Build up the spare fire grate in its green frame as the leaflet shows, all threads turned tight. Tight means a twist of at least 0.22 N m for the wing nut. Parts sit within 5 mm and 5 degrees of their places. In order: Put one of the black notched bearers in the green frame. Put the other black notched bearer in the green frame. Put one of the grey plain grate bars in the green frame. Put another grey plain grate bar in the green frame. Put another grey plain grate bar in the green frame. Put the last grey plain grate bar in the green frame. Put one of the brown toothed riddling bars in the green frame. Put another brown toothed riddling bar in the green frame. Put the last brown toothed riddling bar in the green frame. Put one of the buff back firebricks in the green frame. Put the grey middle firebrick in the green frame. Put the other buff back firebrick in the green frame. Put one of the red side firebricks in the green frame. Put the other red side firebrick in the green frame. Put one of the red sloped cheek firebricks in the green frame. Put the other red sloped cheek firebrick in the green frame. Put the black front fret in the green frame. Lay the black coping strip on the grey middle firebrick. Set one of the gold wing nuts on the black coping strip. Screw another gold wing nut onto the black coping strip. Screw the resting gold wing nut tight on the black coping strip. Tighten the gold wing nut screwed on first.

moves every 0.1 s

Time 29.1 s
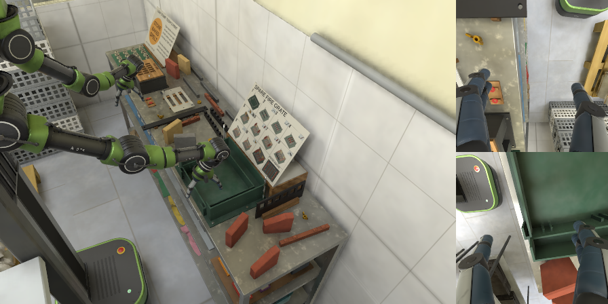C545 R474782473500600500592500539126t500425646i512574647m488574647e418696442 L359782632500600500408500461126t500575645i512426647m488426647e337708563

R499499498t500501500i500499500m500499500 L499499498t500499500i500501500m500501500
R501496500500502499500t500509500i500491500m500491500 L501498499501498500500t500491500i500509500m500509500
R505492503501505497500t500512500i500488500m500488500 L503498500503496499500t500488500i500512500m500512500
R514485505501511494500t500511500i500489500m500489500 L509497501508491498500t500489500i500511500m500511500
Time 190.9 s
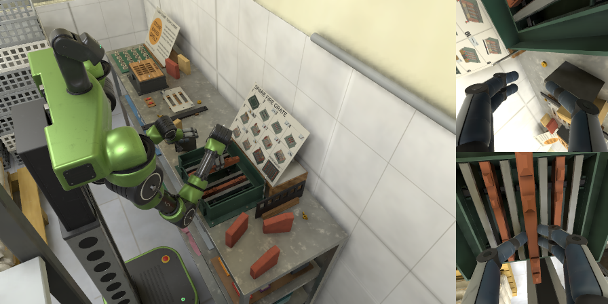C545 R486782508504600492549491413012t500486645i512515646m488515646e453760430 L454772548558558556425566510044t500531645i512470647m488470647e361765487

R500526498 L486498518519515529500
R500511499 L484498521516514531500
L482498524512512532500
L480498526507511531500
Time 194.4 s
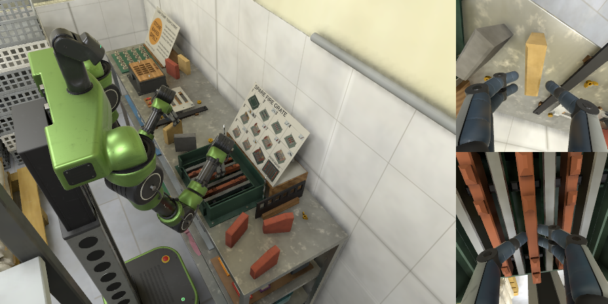C545 R487792508502600492548492413012t500486645i512515646m488515646e452762427 L424781588520597515423506563044t500531645i512470647m488470647e387767504

R498506498 L500522498
R498507498 L499521498t500497501i500503500m500504500
R499508499 L500517498t500497499i500503499m500504499
R499506499 L500511499t500497500i500503500
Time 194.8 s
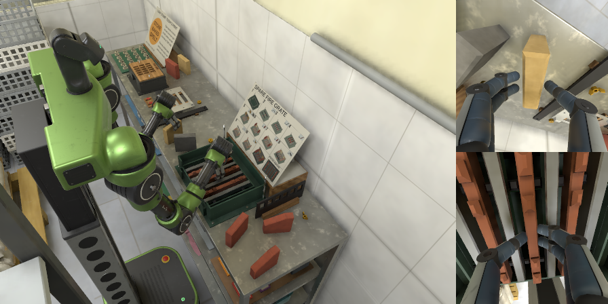C545 R487795508504600494548492413012t500486645i512515646m488515646e451763425 L424788587520597515423507563040t500529646i512472647m488472647e385768501

R499503499 L499506498t500495499i500504499m500504499
Lt500501500i500499500m500499500
R499498498 Lt500500501i500500501m500500501
Lt500497501i500503501m500503501
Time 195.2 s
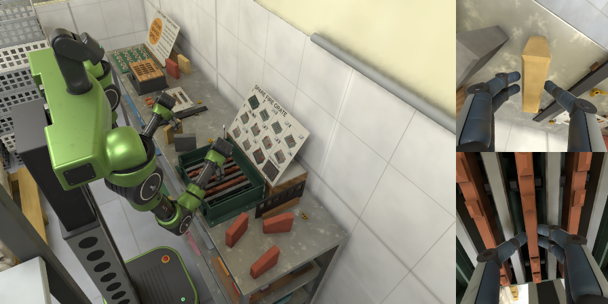C545 R487797508504600494548493413012t500486645i512515646m488515646e450763424 L424790587520597515423507563037t500527645i512473647m488473647e384768500

Li500505500m500504500
Lt500495500i500506500m500506500
Li500506500m500506500
L500498499t500499500i500506500m500505500
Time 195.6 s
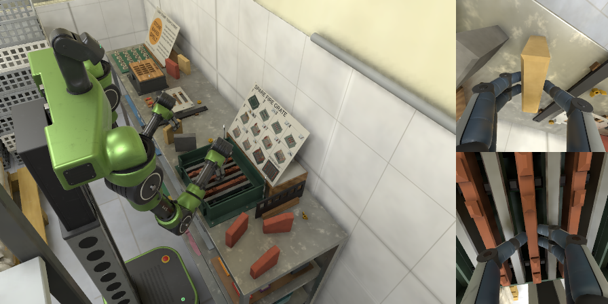C545 R487797508504600494548493413012t500486645i512515646m488515646e450763424 L424790587520597515423507563028t500524646i512479647m488479647e384768500

Li500503500m500506500
Lt500493498i500504498m500504498
Lt500484494i500510496m500509496
Lt500476490i500516494m500515494
Lt500476490i500517494m500517494
Lm500517494
Lt500478491i500518493
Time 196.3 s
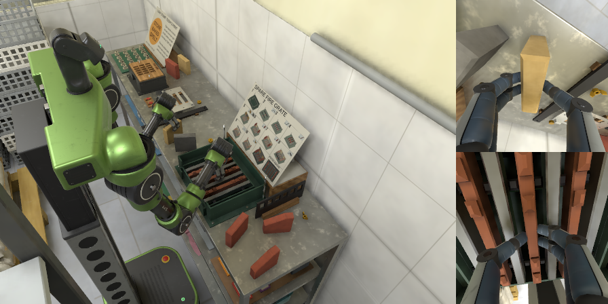C545 R487797508504600494548492413012t500486645i512515646m488515646e450763424 L424790587520597515423507563024t500522645i512480647m488480646e384768500

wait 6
R499500498t500509497i500491497m500491497 L500492499
Rt500501500i500499500m500499500 L500486499
Rt500498500i500502500m500502500 L499476499
Rt500497500i500503500m500503500 L499467498
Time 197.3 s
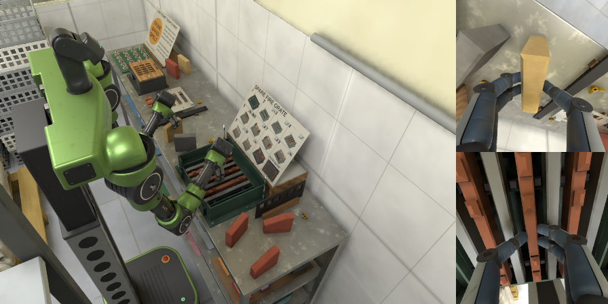C545 R487797508504600494548493413014t500485645i512516646m488516646e450763424 L424786588520597515423507563024t500522645i512480647m488480646e385768501

L499458498
L499454498
Rt500497500 L499454498501500500500
R499500499i500503500m500503500 L499455498503501500500
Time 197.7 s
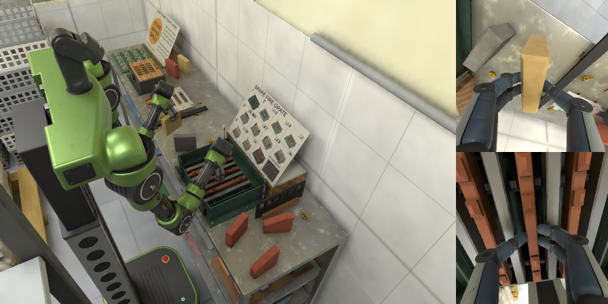C545 R487796508504600494548493413015t500485644i512516646m488516646e450763424 L424771587520597515423506563024t500522645i512480647m488480646e389767507

R499493498t500496500 L500455498506502500500
R500482498t500492501i500506500m500506500 L501456496508504500500
R502463495501501499500t500491502i500506501m500506501 L509459490509509500500
R505448489501502499500t500495501i500503500m500503500 L518464481508515501500
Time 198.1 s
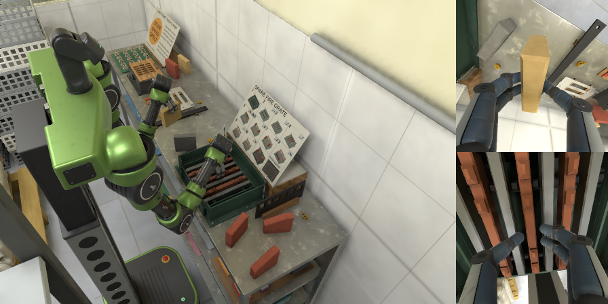C545 R487789507505600494548493413028t500477645i512522646m488522646e451763425 L425758586521595522427500569024t500522645i512480647m488480646e392766511

R513441476502505498500t500499500 L535473469505523501500
R520444462502508498500t500501500 L548481458502529501500
R527453450502512497500 L557488451499533501500
R530460443502513497500 L560492448497535501500
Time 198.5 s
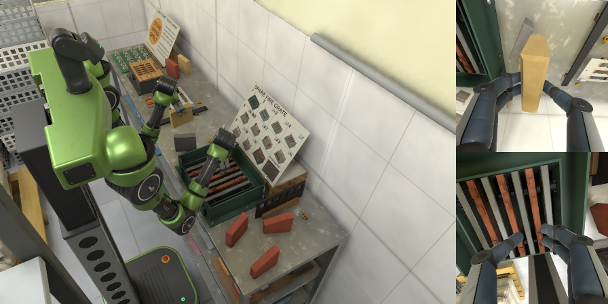C545 R493772498507600497541494409028t500477645i512522646m488522646e454762424 L439752575526595518450497586024t500522645i512480647m488480646e395766509

R532467439502515496500 L560494448496535501500
R533471438502516496500 L561496449496536502500
R534475437503518495500 L561496449495535502500
R534478436504520494500 L561497450495535503500
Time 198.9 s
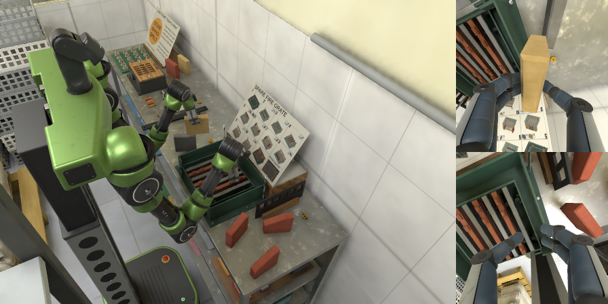C545 R506761475512599499520497402028t500477645i512522646m488522646e455764417 L463751556527596500494501600024t500522645i512480647m488480646e402765508

R535480435505521493500 L561497449495534503500
R535482434504521493500 L561498449496533503500
R536484434503521494500 L561498448497533501500
R536485434501521494500 L561499449498532500500
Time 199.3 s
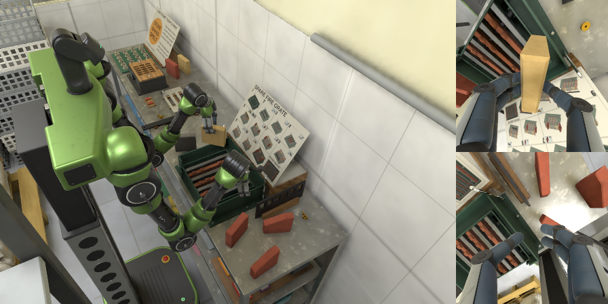C545 R519755453519598501496502400028t500477645i512522646m488522646e456765410 L485752538520597487533506594024t500522645i512480647m488480646e413761508

R536487434500521494500 L561500449499531499500
R535488434499520494500 L561500449499530499500
R535490434498520495500 L562501449499529499500
R536492434497519496500 L561501449499529499500
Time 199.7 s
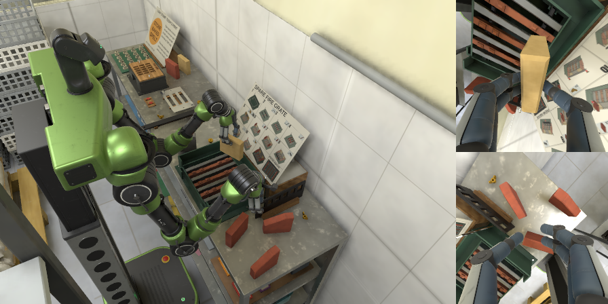C545 R531751431524597495472502404028t500477645i512522646m488522646e459764405 L506753521514597480564506577024t500522645i512480647m488480646e424757505

R537493434496519497500 L561503449500528499500
R536495436496517498500 L559505451500526499500
R532497442497515498500 L553507456500522499500
R527500450498513498500 L544509463499518499500
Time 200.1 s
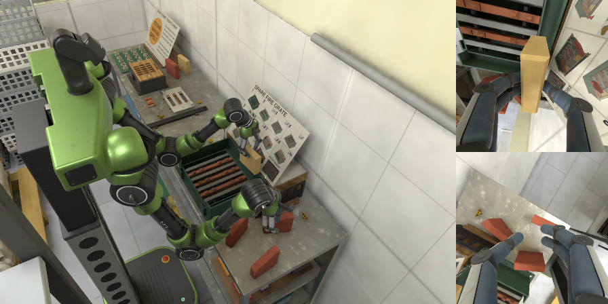C545 R544750410524596488454500411028t500477645i512522646m488522646e466763400 L526756505507597477584507554024t500522645i512480647m488480646e435751501

R518503464498510497500 L528511476499512498500
R510504477 L514512488
R503503490499503498500 L503508498
R500500496
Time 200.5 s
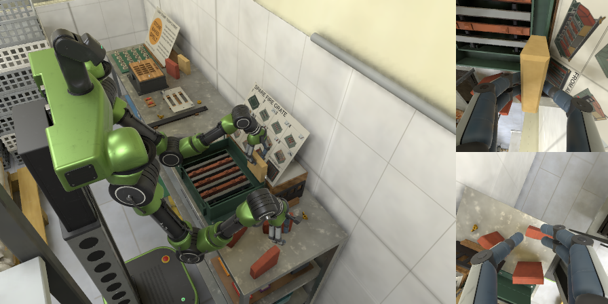C545 R548751402525596485448500415028t500477645i512522646m488522646e467762397 L532760500506597476588506547024t500522645i512480647m488480646e438749499

hold
hold
hold
Lt500479492m500518493
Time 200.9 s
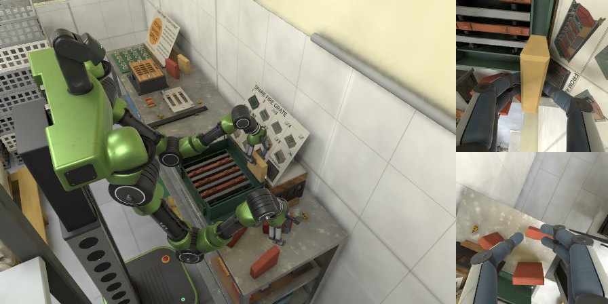C545 R548751401526595485448500415028t500477645i512522646m488522646e467762397 L532760500507597476588506548024t500522645i512480647m488480646e438749499

R498499501
R497499502 L497497501
R497499503 L497498502
L497498502
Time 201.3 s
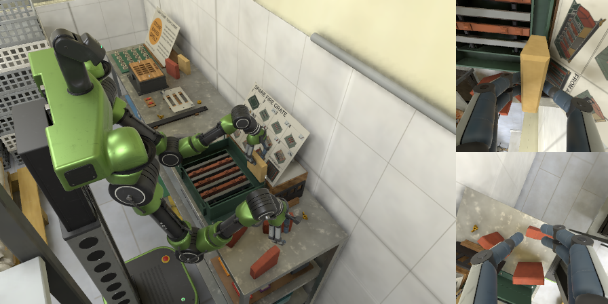C545 R548751402526595484448500415028t500477645i512522646m488522646e467762397 L532760500507597476588506548024t500522645i512480647m488480646e438749499

hold
hold
L498497501500501501500
L498499502
L498502502
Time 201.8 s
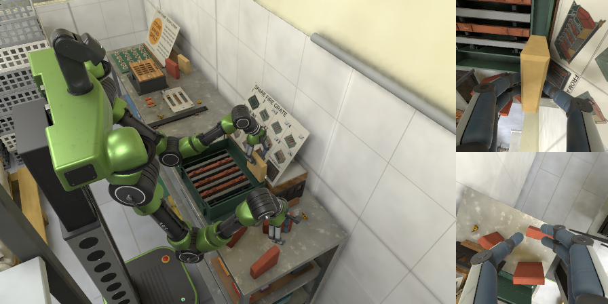C545 R548751402526595485448500415028t500477645i512522646m488522646e467762397 L532761500506597476588506547024t500522645i512480647m488480646e438749499

L498505501499500501500
L498510501
L498514501
L497517501
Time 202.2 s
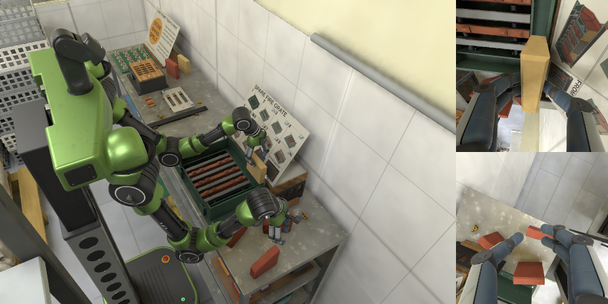C545 R548751402526595484448500415028t500477645i512522646m488522646e467762397 L532765501505597475588508547024t500522645i512480647m488480646e437750500

L498517500
L498517500
L498517500
L498517501
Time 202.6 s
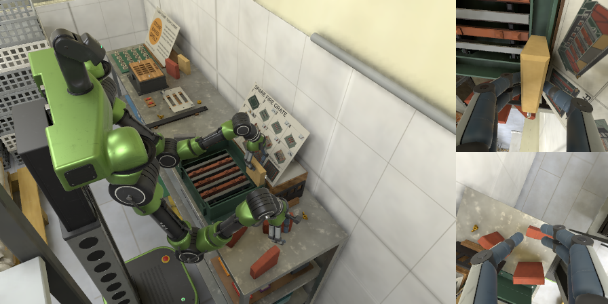C545 R548751402526595484448500415028t500477645i512522646m488522646e467762397 L531771501505597475588508547024t500522645i512480647m488480646e434752499

L498515501
L498511501
L498507500
hold
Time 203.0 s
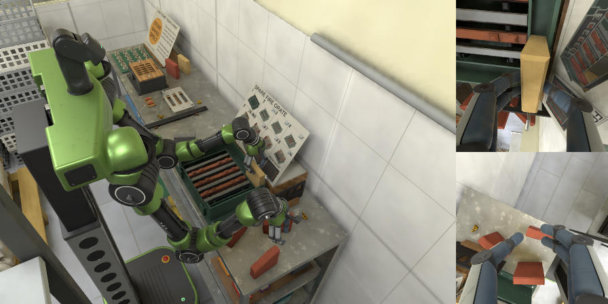C545 R548751402526595484448500415028t500477645i512522646m488522646e467762397 L531777501505597475588508547024t500522645i512480647m488480646e432753499

hold
hold
L499500500t500489497i500510497m500509497
Lt500499500i500501500m500501500
Lt500502500i500499500m500499500
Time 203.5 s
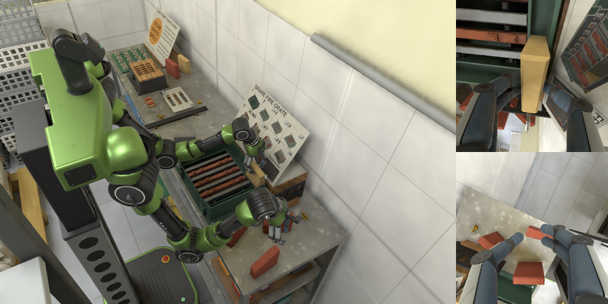C545 R548751402526595485448500415028t500477645i512522646m488522646e467762397 L531777501505597475588508547025t500522645i512480647m488480647e432753499

L498500500t500503500i500497500m500497500
Lt500503500i500496500m500496500
Lt500503500
Li500496500m500496500
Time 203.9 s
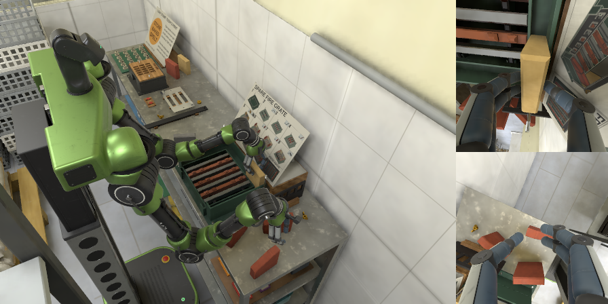C545 R548751402526595485448500415028t500477645i512522646m488522646e467762397 L531777500505597475588508547033t500526645i512476647m488476647e432753499

hold
hold
hold
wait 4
L499494501
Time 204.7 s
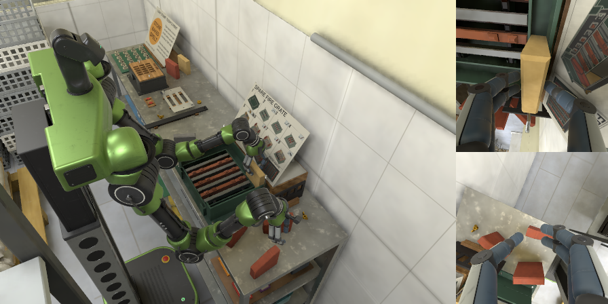C545 R548751402526595485448500415028t500477645i512522646m488522646e467762397 L531778501505597475588508547036t500527645i512474647m488474647e432753499

L499486501
L494476504500499500500t500504500i500496500m500496500
L484466511500497500500
L470466522501493500500m500497500
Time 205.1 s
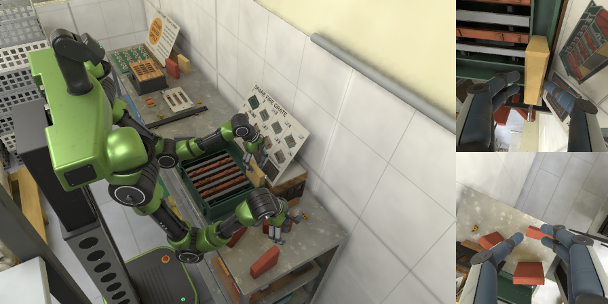C545 R548751402526595485448500415028t500477645i512522646m488522646e467762397 L530771502505597475587508548041t500530645i512471647m488471647e433752500

L456474533500488500500
L445486540500485500500
L440493545500483500500
R498499501 L438496546500482500500
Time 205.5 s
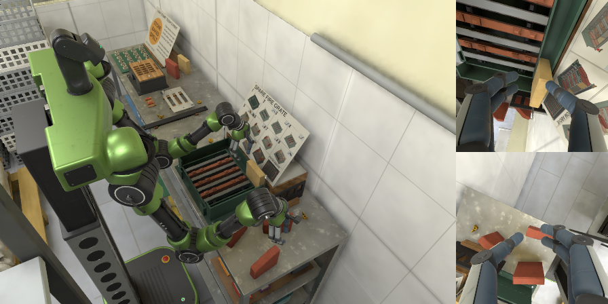C545 R548751402526595485448500415028t500477645i512522646m488522646e467762397 L514764514510597476579507561044t500531645i512470647m488470647e424757503

L438498546500481501500
L438499546501480501500
L438500545501479501500
L438500545501478501500
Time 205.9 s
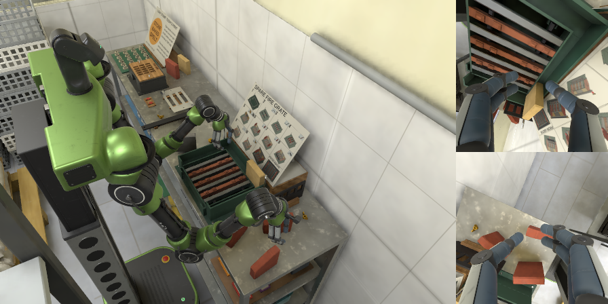C545 R548751402526595485448500415028t500477645i512522646m488522646e467762397 L493763529515597480563506578044t500531645i512470647m488470647e410763505

L438501545500477501500
L438501546500476500500
L438502546500475500500
L438503545501474501500
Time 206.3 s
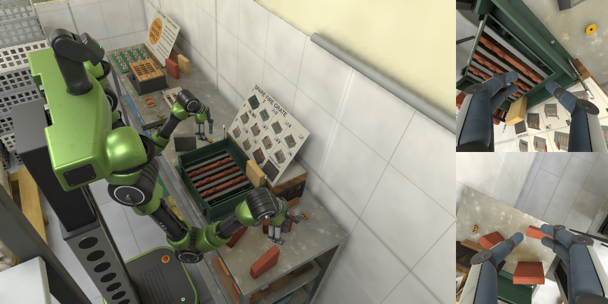C545 R548751402526595485448500415028t500477645i512522646m488522646e467762397 L472764545521597484539507592044t500531645i512470647m488470647e398766505

L439505545501473501500
L439507545501473501500
L439510545501472501500
L448517538501476501500
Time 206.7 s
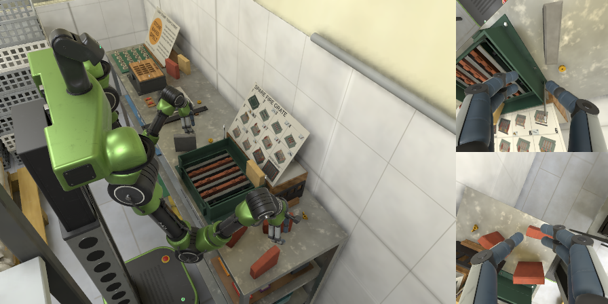C545 R548751402526595485448500415028t500477645i512522646m488522646e467762397 L452766560524597492508506599044t500531645i512470647m488470647e389767502

L464528526501483501500
L480533513501491501500
L492529505
L497519501
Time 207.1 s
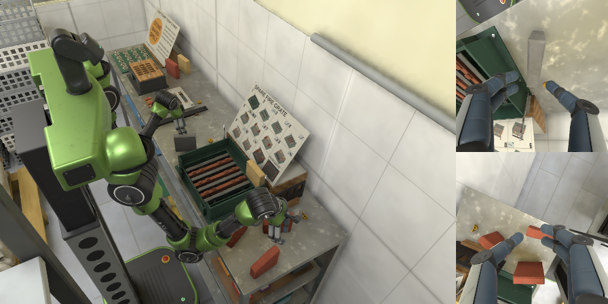C545 R548751402526595484448500415028t500477645i512522646m488522646e467762397 L443775567525597496493506600044t500531645i512470647m488470647e383768497

hold
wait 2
L499500500
hold
hold
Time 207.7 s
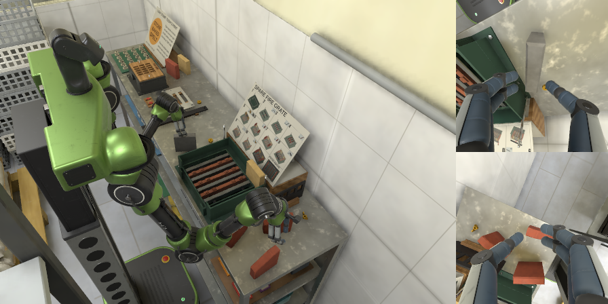C545 R548751402526595484448500415028t500477645i512522646m488522646e467762397 L442778567524597496493505600044t500531645i512470647m488470647e382768496

hold
L500500500
hold
hold
L499500499
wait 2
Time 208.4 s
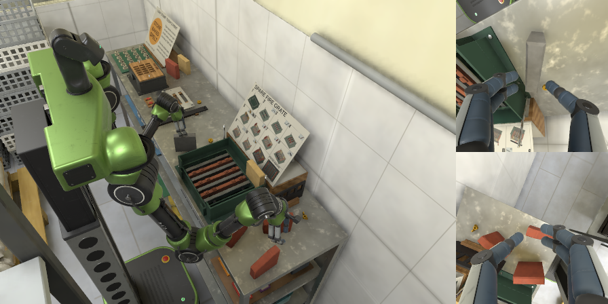C545 R548751402526595484448500415028t500477645i512522646m488522646e467762397 L443778567524597496493505600044t500531645i512470647m488470647e382768496

L499504500
L499509500499499500500
L499516500
L499521499
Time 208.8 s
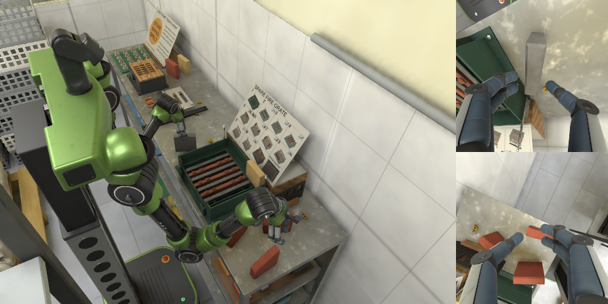C545 R548751402526595484448500415028t500477645i512522646m488522646e467762397 L443781567524597496492506599044t500531645i512470647m488470647e381768495

L499523499
L499522500500500499500t500497500i500504500m500503500
L499517500t500496499i500504499m500503499
L499511500t500497500m500503500
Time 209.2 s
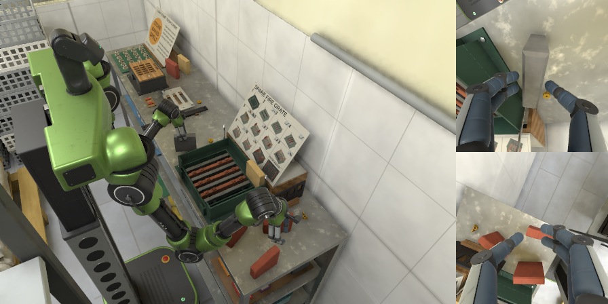C545 R548751402526595484448500415028t500477645i512522646m488522646e467762397 L443788567525597496492507599040t500529645i512472647m488472647e379768492

L499505500t500495499i500504499m500504499
Lt500501500i500500501m500500501
Lt500496500i500503500m500503500
Li500503500m500503500
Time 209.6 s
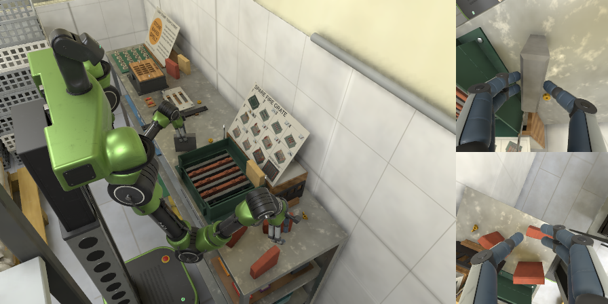C545 R548751402526595484448500415028t500477645i512522646m488522646e467762397 L443790567525597496492507599034t500526645i512475647m488474647e378768491

Li500505500m500505500
Lt500496501i500505500m500505500
Lt500496500i500505500m500505500
Lt500501500i500502500m500505500
Lt500496499i500504499m500504499
Lt500487496i500510497m500509497
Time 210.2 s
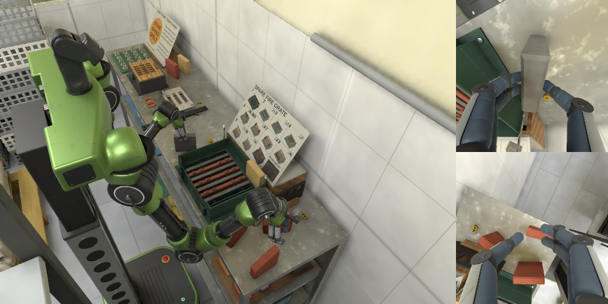C545 R548751402526595484448500415028t500477645i512522646m488522646e467762397 L443790567525597496492507599027t500523645i512479647m488479647e378768491

Lt500478491i500516494m500515494
Lt500478490i500517493m500517493
Lt500478490i500518493m500518493
Lt500479491
L499499499i500518494
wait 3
L499495500
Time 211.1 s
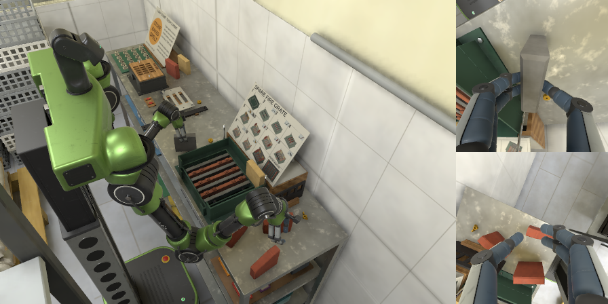C545 R548751402526595484448500415028t500477645i512522646m488522646e467762397 L443790567525597496492507599024t500521644i512480646m488480646e378768491

L499489500
L499478500
L500467500
L501458499500501500500
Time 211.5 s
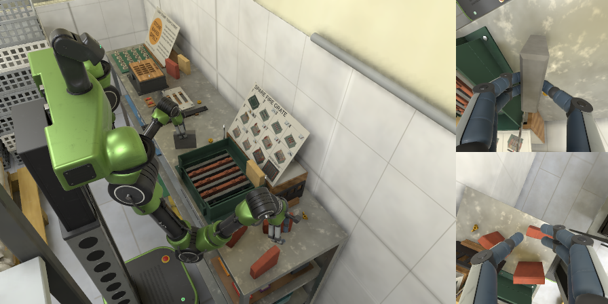C545 R548751402526595484448500415028t500477645i512522646m488522646e467762397 L443783567525597496492507599024t500521645i512480647m488480646e380768493

L503456497500502500500
L508456494500505500500
L515457490500509500500
L525457485500514500500
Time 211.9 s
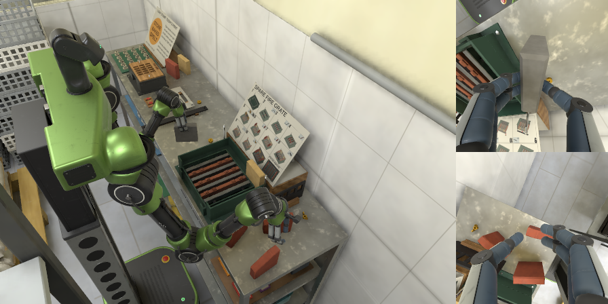C545 R548751402526595484448500415028t500477645i512522646m488522646e467762397 L447769565524597494499506600024t500521644i512480647m488480646e386768500

L534458480500519500500
L544459475500523500500
L552461470500527500500
L558464467500529500500
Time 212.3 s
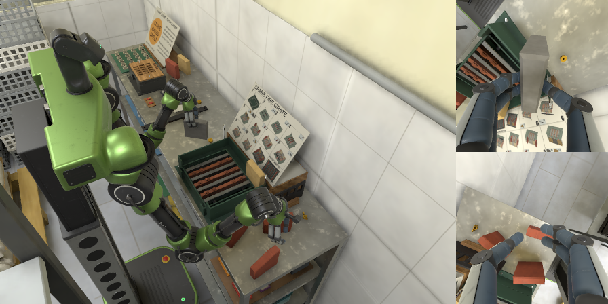C545 R548751402526595484448500415028t500477645i512522646m488522646e467762397 L462756556521597488526506596024t500521644i512480647m488480646e398765509

L561468465500530499500
L562472464499530499500
L563475463499529499500
L564479463499528499500
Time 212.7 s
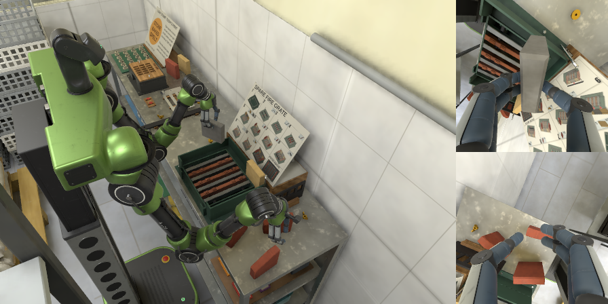C545 R548751402526595484448500415028t500477645i512522646m488522646e467762397 L484747544516597481558507581024t500521644i512480647m488480646e415760514

L565482463500528499500
L565485463500527499500
L564488463500526499500
L558494467500522499500
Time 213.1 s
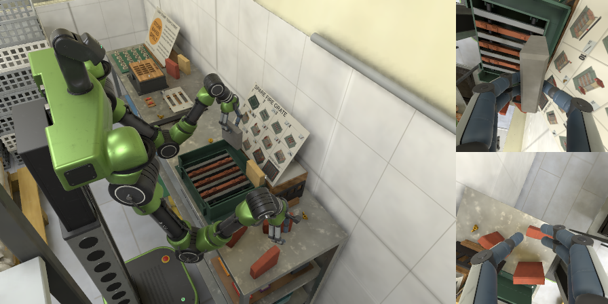C545 R548751402526595484448500415028t500477645i512522646m488522646e467762397 L504744533509597478578507562024t500521644i512480647m488480646e430752514

L549499472500518499500
L531506482499512499500
L515509491
L503508498
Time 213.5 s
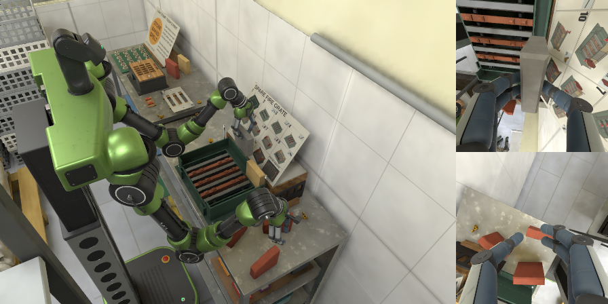C545 R548751402526595484448500415028t500477645i512522646m488522646e467762397 L518746525505597476588507547024t500521644i512480647m488480646e437748512

hold
L498499501500500499500
hold
hold
L499498500500500500500
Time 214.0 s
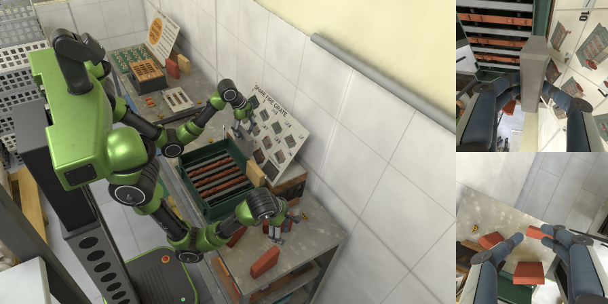C545 R548751402526595484448500415028t500477645i512522646m488522646e467762397 L518747525506597476588506547024t500521644i512480647m488480646e436748511

L499499501500500501500
L499502501
L499506501
L498512500
